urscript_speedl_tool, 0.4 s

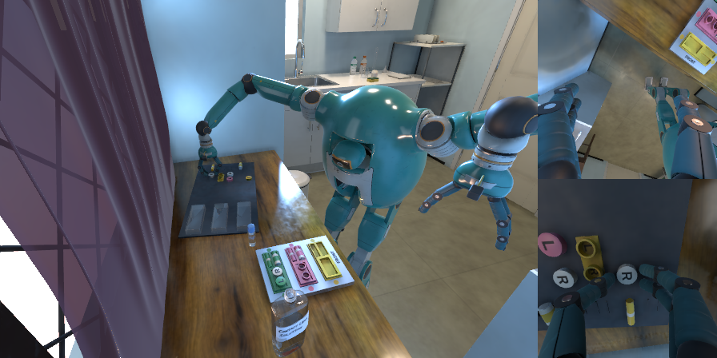R -306 657 1136, 0 100 0, -100 0 -7, 33, tips 0 -26 146, 12 24 147, -12 24 146. L 411 386 430, 0 100 0, -68 0 73, 126, tips 0 75 145, 12 -74 147, -12 -74 147. Base. Camera 689, -1 53 85, 100 2 0

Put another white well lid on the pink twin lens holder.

speedl(in_tool([0.001, 0.001, 0.019, 0.00, 0.00, 0.00]), a=5) # right
rq_move(228) # right
set_thumb([0.000, 0.012, 0.000]) # right
set_index([0.000, -0.012, 0.000]) # right
set_middle([0.000, -0.011, 0.000]) # right
speedl(in_tool([0.000, 0.000, 0.000, 0.00, 0.00, 0.00]), a=5) # left
rq_move(0) # left
set_thumb([0.000, 0.000, 0.000]) # left
set_index([0.000, 0.000, 0.000]) # left
set_middle([0.000, 0.000, 0.000]) # left
set_base([0.000, 0.000, 0.000])
